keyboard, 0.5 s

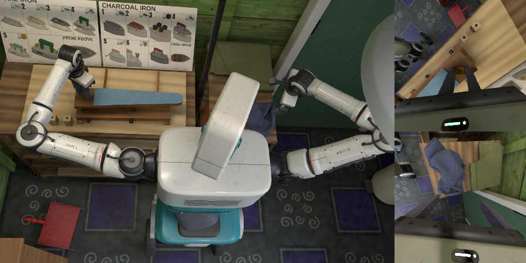R 454 1153 690, 6 94 34, 28 -34 90, 128. L -321 1263 713, 0 100 0, -83 0 55, 29. Base. Camera 1425, 10 91 41, 99 -11 0

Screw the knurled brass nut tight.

L> e10 x28
